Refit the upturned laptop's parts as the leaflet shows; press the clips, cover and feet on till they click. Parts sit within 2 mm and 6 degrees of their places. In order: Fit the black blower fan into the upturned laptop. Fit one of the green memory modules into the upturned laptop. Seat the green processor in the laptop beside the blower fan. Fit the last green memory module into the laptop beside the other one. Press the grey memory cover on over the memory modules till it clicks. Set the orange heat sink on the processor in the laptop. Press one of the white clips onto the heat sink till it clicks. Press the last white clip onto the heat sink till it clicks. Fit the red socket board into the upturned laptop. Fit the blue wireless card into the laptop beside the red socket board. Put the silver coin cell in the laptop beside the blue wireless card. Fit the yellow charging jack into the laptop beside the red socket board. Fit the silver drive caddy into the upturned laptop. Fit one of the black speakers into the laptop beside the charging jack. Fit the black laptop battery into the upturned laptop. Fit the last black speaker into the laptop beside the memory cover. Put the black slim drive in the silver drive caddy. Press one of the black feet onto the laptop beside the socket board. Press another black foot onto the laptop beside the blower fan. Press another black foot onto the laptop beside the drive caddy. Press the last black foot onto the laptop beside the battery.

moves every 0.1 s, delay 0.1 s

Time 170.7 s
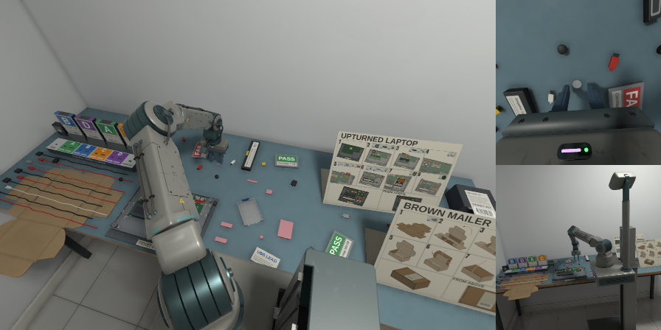C548 R465703429500600500404500527033e442594361 E426549

R502513500
R501510500e498509501
R500506500e497506500
hold
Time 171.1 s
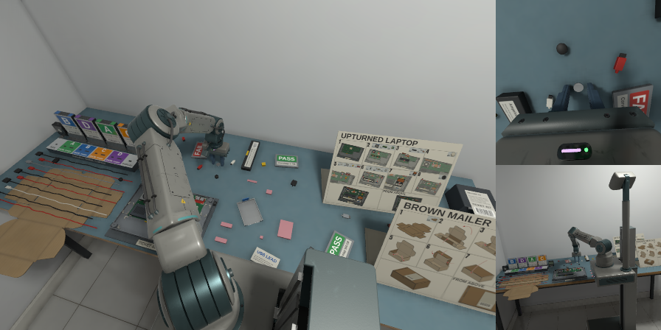C548 R465707429499600499404499527033e442597362 E426549

hold
hold
hold
R500499500500500500482
hold
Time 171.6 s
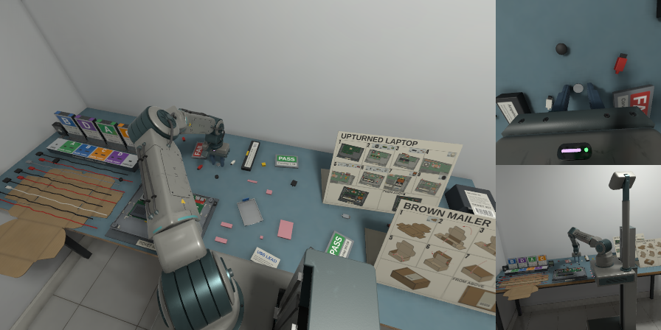C548 R465707429499600499404499527028e442597362 E426549

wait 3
R500500499500500500495
hold
R500500500
hold
